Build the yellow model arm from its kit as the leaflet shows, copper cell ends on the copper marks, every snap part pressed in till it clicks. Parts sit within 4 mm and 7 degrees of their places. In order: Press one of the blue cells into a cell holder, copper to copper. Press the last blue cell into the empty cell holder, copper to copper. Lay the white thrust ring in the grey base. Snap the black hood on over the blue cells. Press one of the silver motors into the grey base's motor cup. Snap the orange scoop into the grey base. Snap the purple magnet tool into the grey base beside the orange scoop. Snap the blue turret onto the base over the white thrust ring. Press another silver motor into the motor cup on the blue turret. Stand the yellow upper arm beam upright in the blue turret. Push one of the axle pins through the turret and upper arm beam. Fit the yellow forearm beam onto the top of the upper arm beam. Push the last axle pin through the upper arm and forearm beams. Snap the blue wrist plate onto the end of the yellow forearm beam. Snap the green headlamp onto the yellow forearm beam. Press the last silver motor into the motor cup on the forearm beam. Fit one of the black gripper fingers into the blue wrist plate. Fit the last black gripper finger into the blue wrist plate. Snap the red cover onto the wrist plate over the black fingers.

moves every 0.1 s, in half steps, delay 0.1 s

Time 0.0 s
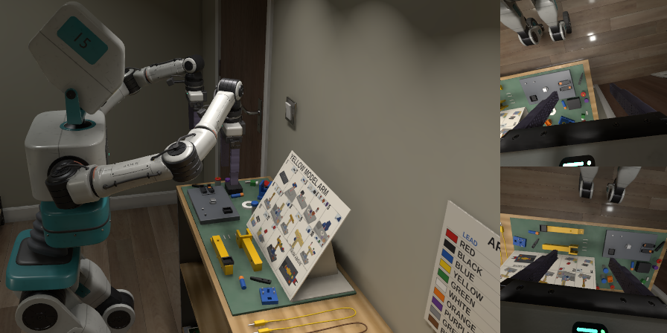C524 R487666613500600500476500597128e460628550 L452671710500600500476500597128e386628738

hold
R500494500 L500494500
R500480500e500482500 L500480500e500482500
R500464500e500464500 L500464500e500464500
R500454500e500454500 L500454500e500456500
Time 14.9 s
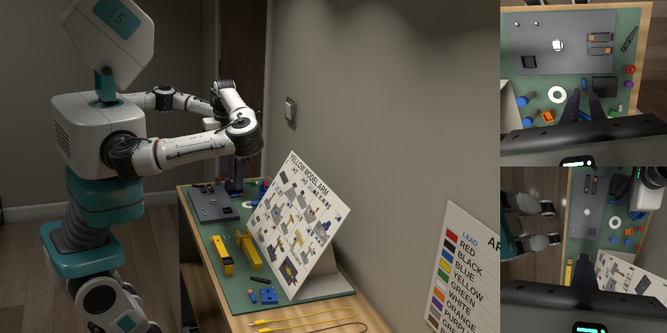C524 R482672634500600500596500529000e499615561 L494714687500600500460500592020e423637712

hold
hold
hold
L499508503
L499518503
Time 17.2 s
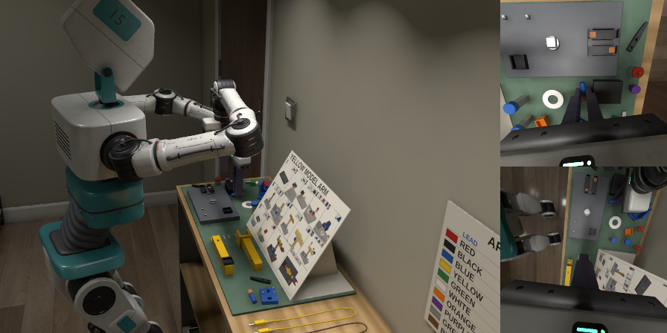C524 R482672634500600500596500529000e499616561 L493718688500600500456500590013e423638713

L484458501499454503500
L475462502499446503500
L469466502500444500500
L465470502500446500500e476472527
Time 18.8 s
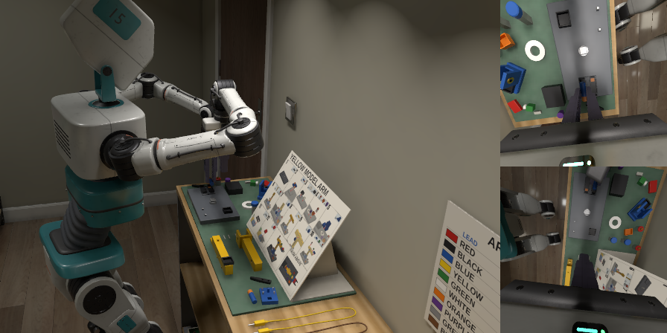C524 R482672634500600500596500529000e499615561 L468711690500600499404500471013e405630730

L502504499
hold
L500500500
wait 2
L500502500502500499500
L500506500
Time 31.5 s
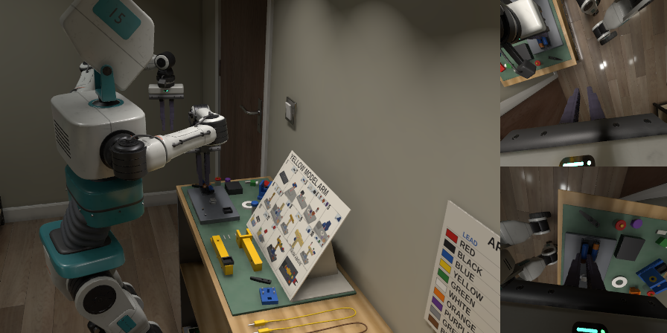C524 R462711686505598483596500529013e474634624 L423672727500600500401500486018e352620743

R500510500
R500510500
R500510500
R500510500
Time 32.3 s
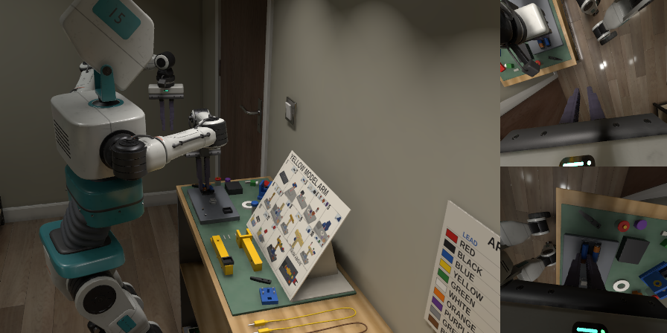C524 R462715685505598483596500529013e474636624 L423672727500600500401500486018e352620743

R500514500
R500514500
hold
R502510499
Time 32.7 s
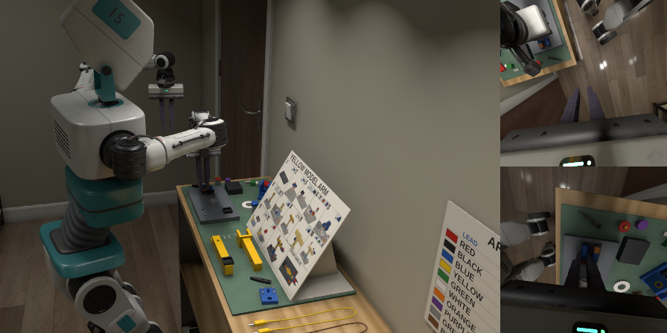C524 R462716685505598483596500529013e474637624 L423672727500600500401500486018e352620743

R502506499
R500502500
R500500500
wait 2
R502500499500500500514
R500500500500500500505
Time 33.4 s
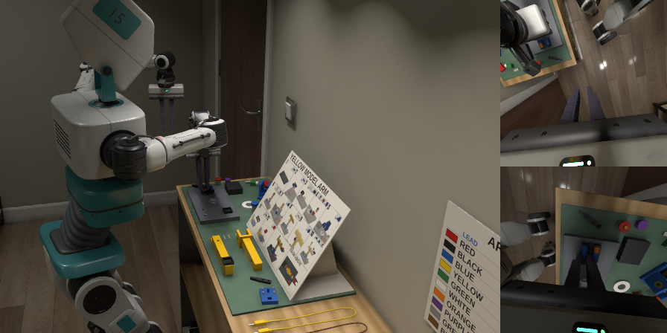C524 R462716685505598483596500529013e474637624 L423672727500600500401500486018e352620743

hold
hold
R507492502
R507472502502500499500
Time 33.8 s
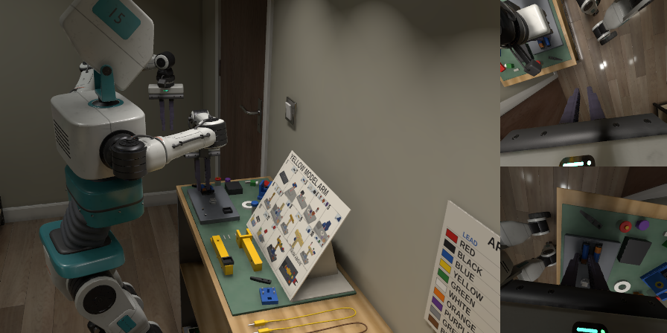C524 R462715685505598483596500529018e474636624 L423672727500600500401500486018e352620743

R519454493504504501500
R547450482507510502500
R573460473509514501540
R587476470509514501540
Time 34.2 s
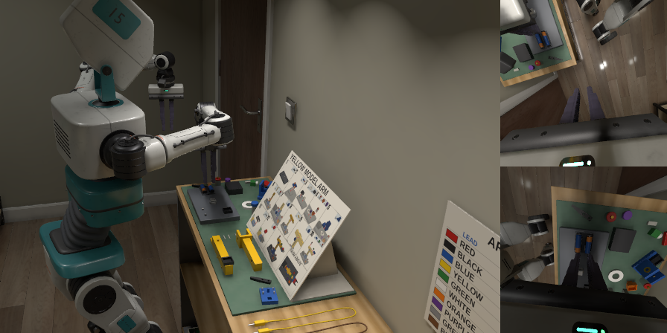C524 R471705682504599488597499522018e482631616 L423672727500600500401500486018e352620743

R591490469509514501540
R592500466509514501540
R590508467507514502540
R587518470508514504500
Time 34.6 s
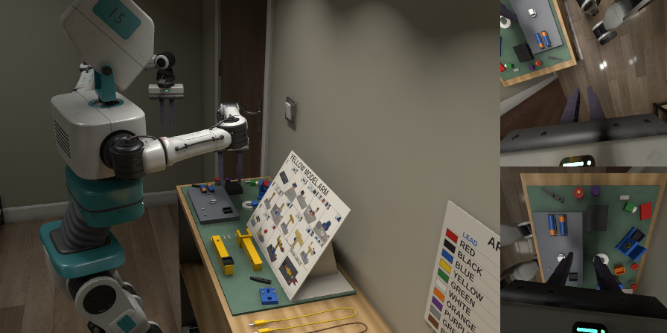C524 R492705675502600495599499512058e491631603 L423672727500600500401500486018e352620743

R576530474507512502500
R555540481506510500500
R532540489506508500500
R513532495
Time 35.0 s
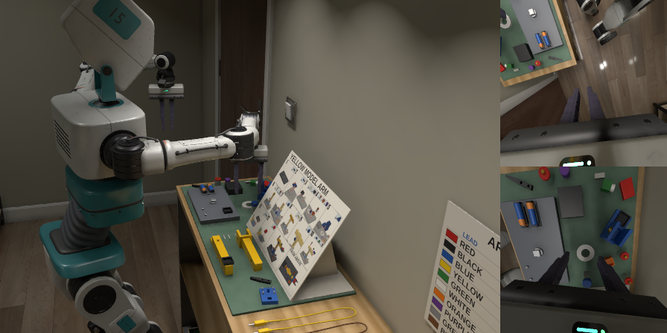C524 R504712670500600500600500504070e495635596 L423672727500600500401500486018e352620743

R504520499
R500508500
R498502501
hold
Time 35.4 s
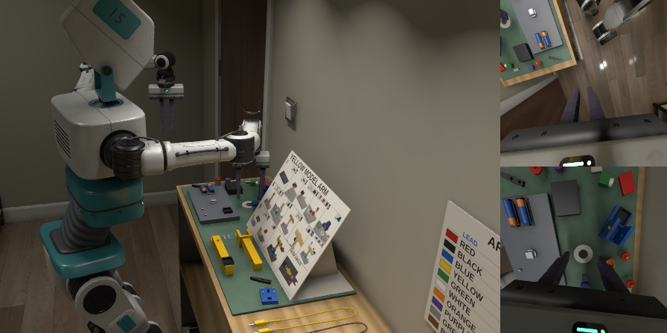C524 R504715670500600500600500503070e495637596 L423672727500600500401500486018e352620743

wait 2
R498508501
R498518501
R500530500
R500536500
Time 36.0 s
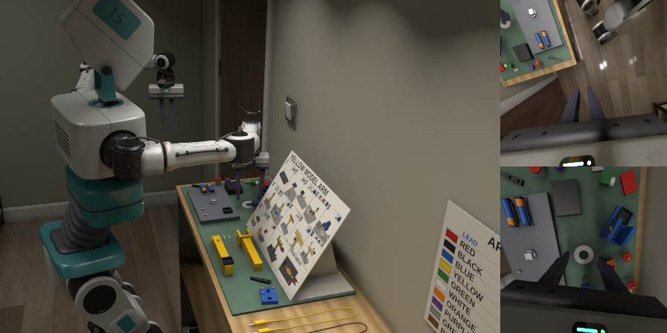C524 R504718670500600500600500503070e495639596 L423672727500600500401500486018e352620743

R500530500
R500520500
hold
hold
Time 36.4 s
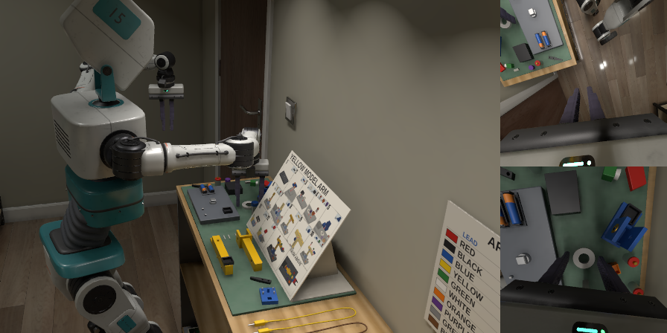C524 R504724670500600500600500503070e495641597 L423672727500600500401500486018e352620743

R502500499500500500472
hold
R500500500
hold
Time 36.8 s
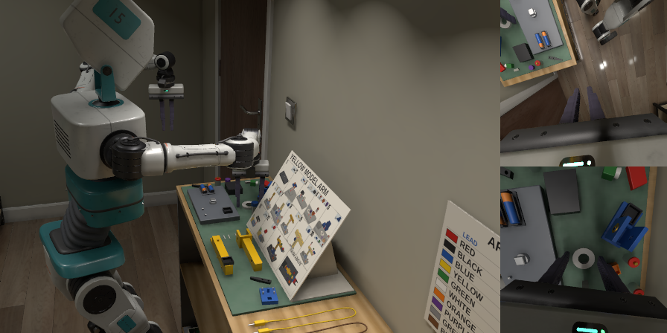C524 R504724670500600500600500503056e495641597 L423672727500600500401500486018e352620743

hold
hold
R500496500
R498478501
R494456500
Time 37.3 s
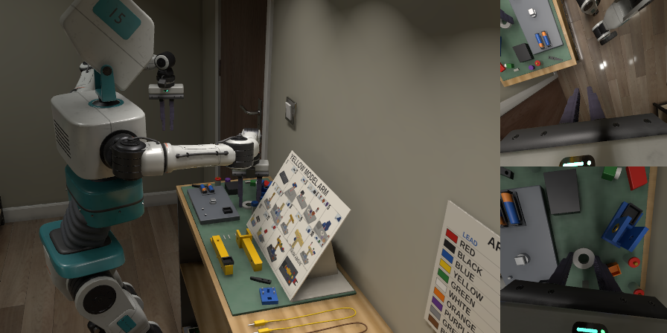C524 R504723670500600500600500503050e495640596 L423672727500600500401500486018e352620743

R471440495
R442436492
R422444489
R413458486
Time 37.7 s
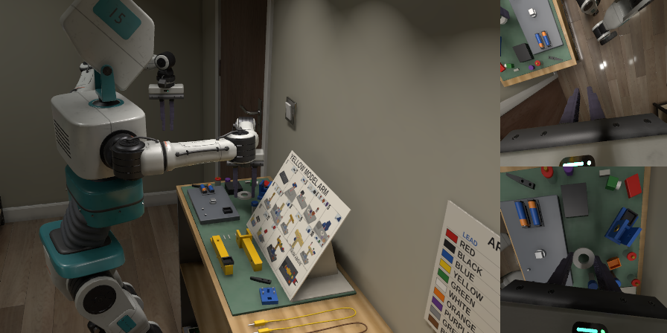C524 R495710669501600501600499503050e496633593 L423672727500600500401500486018e352620743

R406474486e498474501
R409490487
R429514491
R454532495499500503500
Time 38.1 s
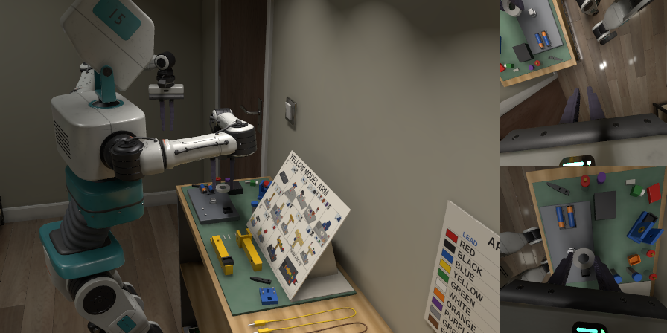C524 R476705666501600501600499503050e496630594 L423672727500600500401500486018e352621743

R475536496
R491526499
R498514501
hold
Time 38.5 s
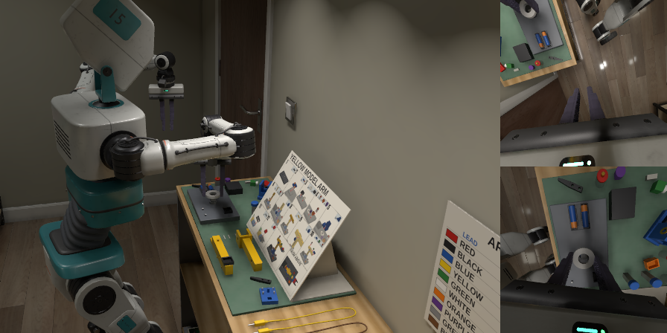C524 R471712666500600500600500503050e495633595 L423672727500600500401500486018e352621743

hold
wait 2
R502502499
R502506499
R502510499
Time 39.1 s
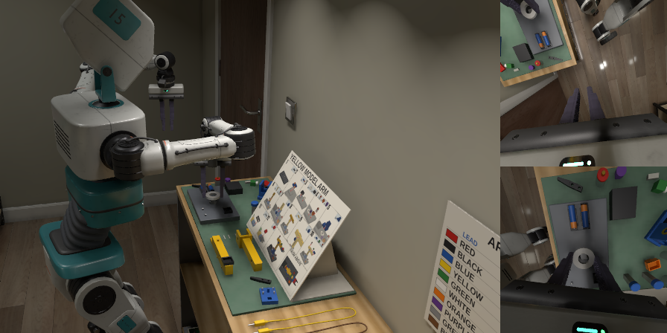C524 R471713666500600500600500503050e495633595 L423672727500600500401500486018e352621743

R500510500
R500510500
R500510500
R500510500
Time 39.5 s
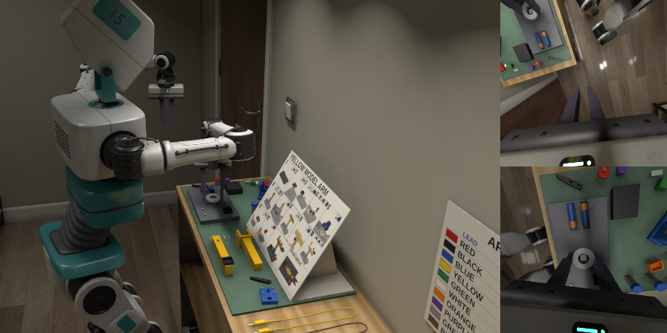C524 R471715666500600500600500503050e495634596 L423672727500600500401500486018e352621743

R500510500
R500510500
R500510500
R500510500
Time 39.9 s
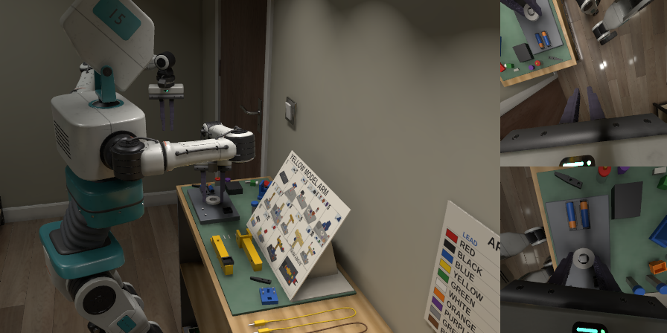C524 R472717666500600500600500503050e495636596 L423672727500600500401500486018e352621743

R500510500
R500508500
hold
hold
R500500500
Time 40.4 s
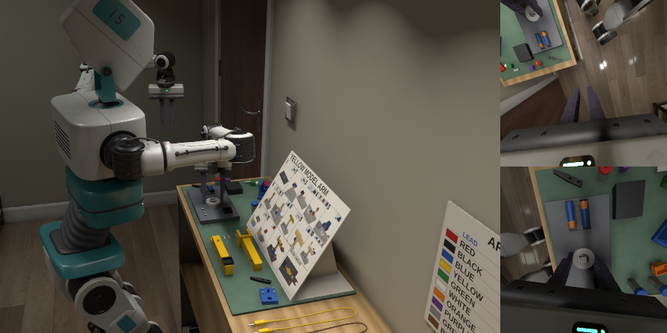C524 R471719666500600500600500503050e495636596 L423672727500600500401500486018e352621743

hold
hold
R500500500500500500515
R500500500500500500512
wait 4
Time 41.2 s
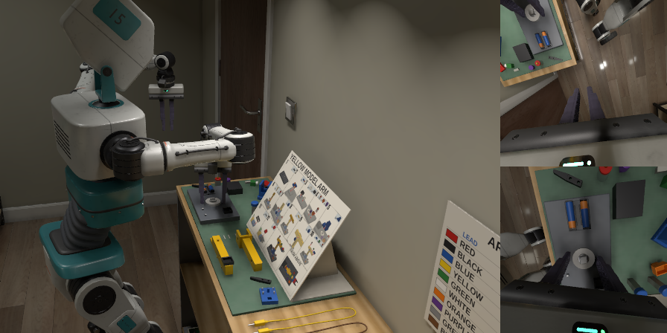C524 R471719666500600500600500503062e495636596 L423672727500600500401500486018e352621743

R500490500 L508504497500504500540
R501468497 L526512491500516500540
R503448484 L548522481500528500540
R505434458 L571530471500540500540
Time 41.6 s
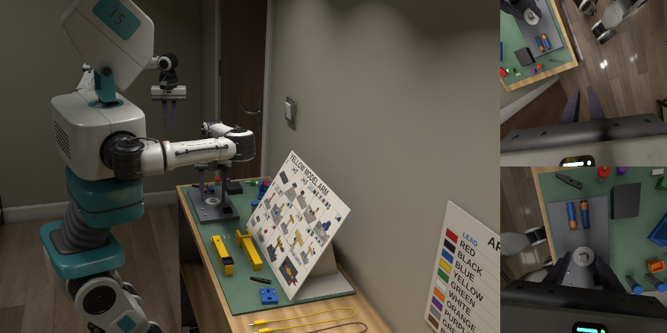C524 R472712664500600500600500503062e496633594 L429675725500600500400500497018e357620744

R508432432 L584536467500548500540
R509438416 L588538466500552500540
R509448410 L589540465499552498523
R510456406 L589540465501552497500e588502480
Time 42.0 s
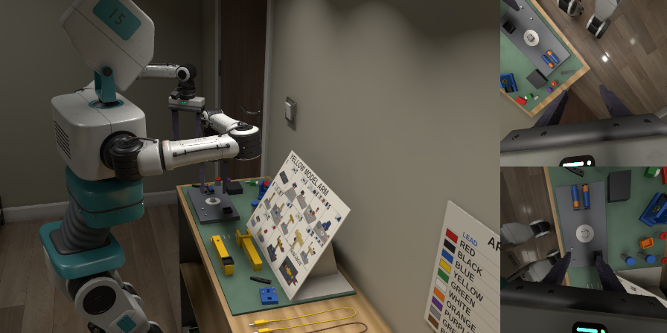C524 R473698647500600501600500503062e500626577 L448683718499600500406499535082e377621742

R508462408 L588540467501552497500
R509468421 L588542467499552498500
R506474439 L588544467499552498500
R505484458 L588546467501552497500
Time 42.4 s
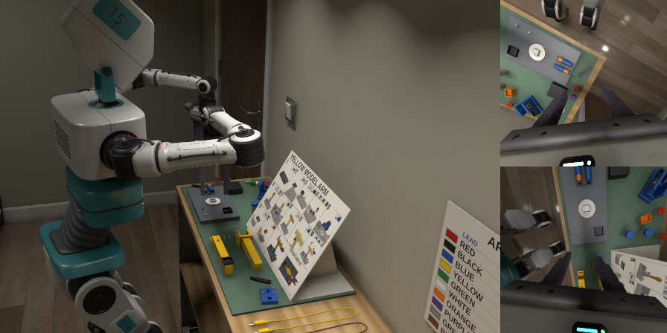C524 R475691630500600501600500503062e500623559 L467693710499600500427500569082e397624735

R502490474 L584548467501552497500
L581552470499550498500
L574554475499548498500
L555554481501542497500
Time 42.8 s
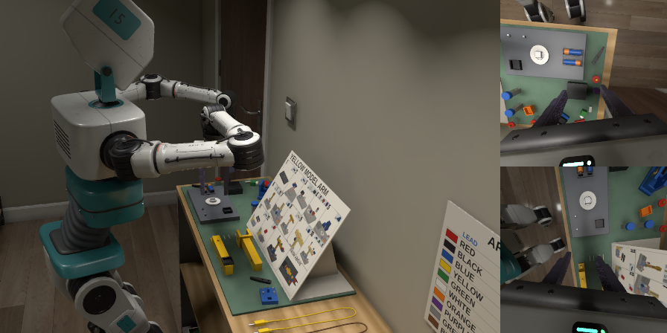C524 R475690627500600500600500503062e500623556 L485704703499600499459500591082e413632724

L534548488501530497500e525522474
L515538495501516497500e513510489
R500500500 L506524498e499506498
L501512502
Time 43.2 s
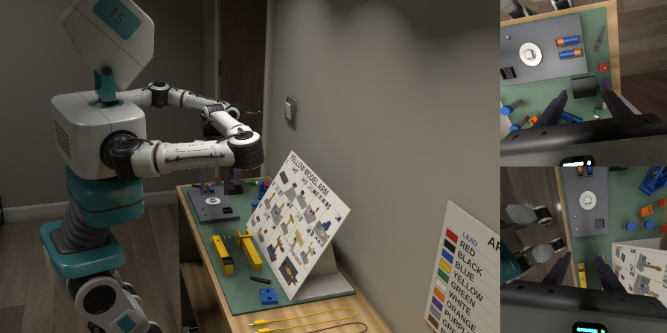C524 R475690627500600500600500503062e500622556 L489713701500600500473500596082e417635719

hold
hold
L500498500
hold
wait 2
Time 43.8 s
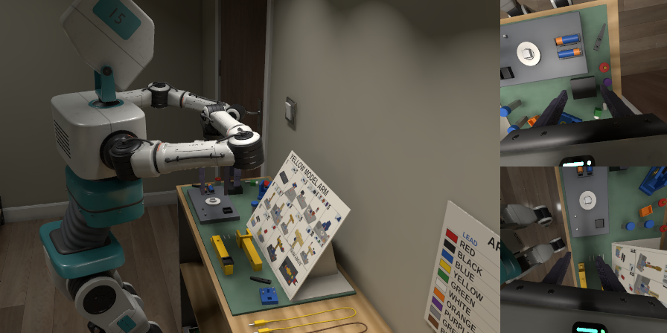C524 R475690627500600500600500503062e500622556 L489713701500600500472500596082e417635720

L500510500
L500520500
L500530500
L500536500
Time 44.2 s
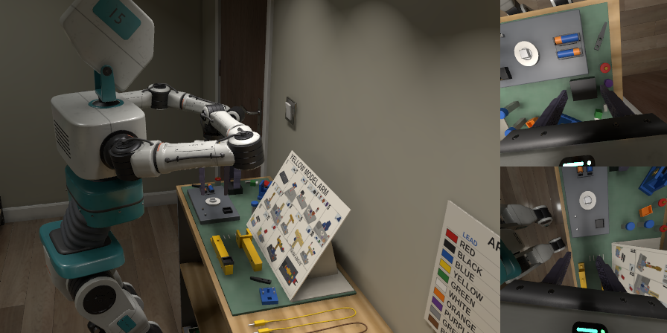C524 R475690627500600500600500503062e500622556 L489717701500600500472500596082e417638719

L500530500
L500518500
L500508500
hold
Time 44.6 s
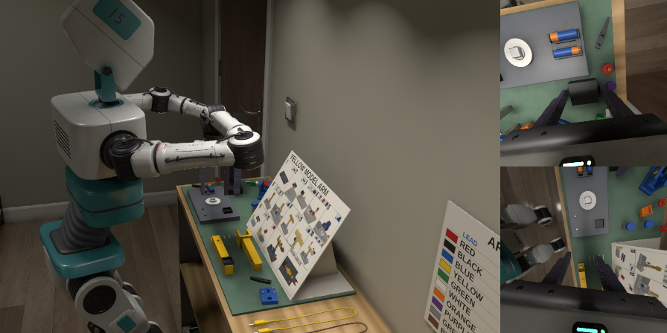C524 R475690627500600500600500503062e500622556 L489722701500600500472500596082e418640719

hold
L500500500500500500472
hold
hold
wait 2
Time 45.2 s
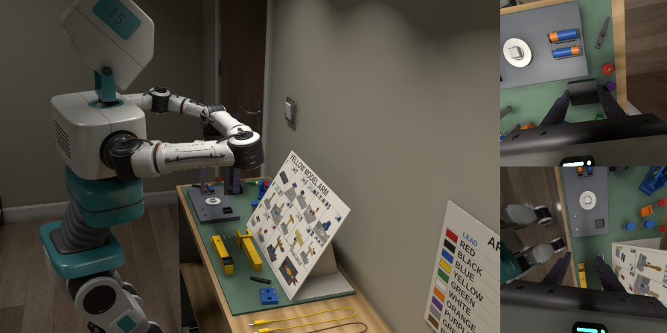C524 R475690627500600500600500503062e500622556 L489722701500600500472500596065e418640719

hold
L500490500
L500472500
L489452493
L469436485500498500500
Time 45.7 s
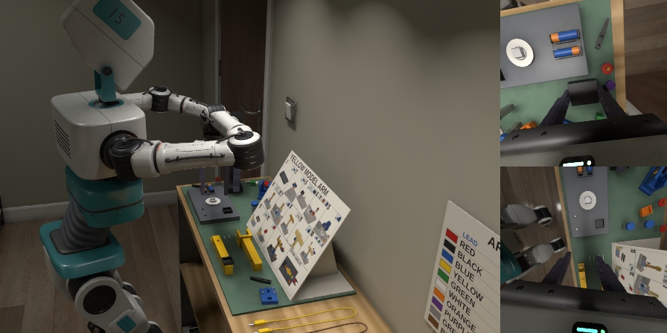C524 R475690627500600500600500503062e500622556 L489717701500600500472500596065e417637720

L449432475e465454533
L434442468
L426462464
L424480463
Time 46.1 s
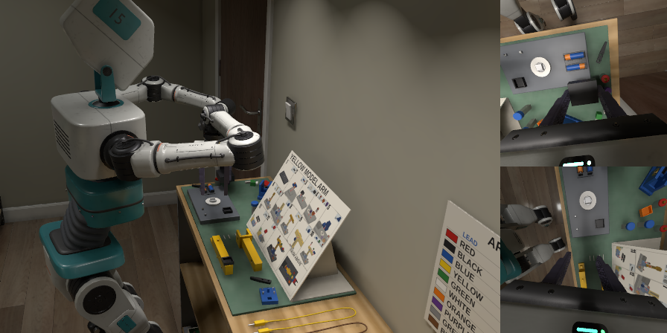C524 R475690627500600500600500503062e500623556 L477704695501600501472500596065e408629728

L434500468
L456524477499498503500
L476536487
L492530496
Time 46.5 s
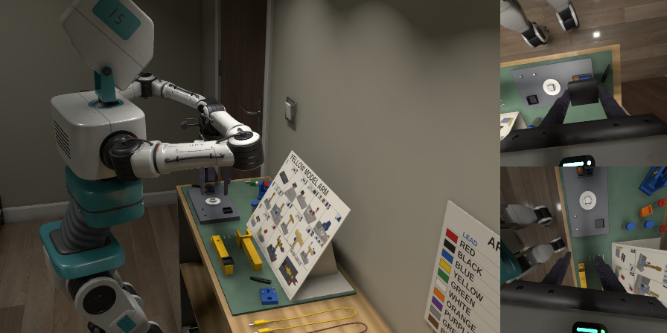C524 R475690627500600500600500503062e500623556 L465706689500600500471500596065e403631732

L498518501
L500508500
hold
hold
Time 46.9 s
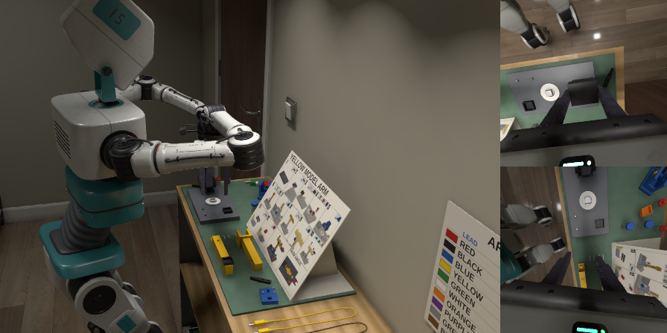C524 R475690627500600500600500503062e500623556 L464710689500600500471500596065e403632732

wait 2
L500502500
L502506499
L502510499
L500512500
L500512500
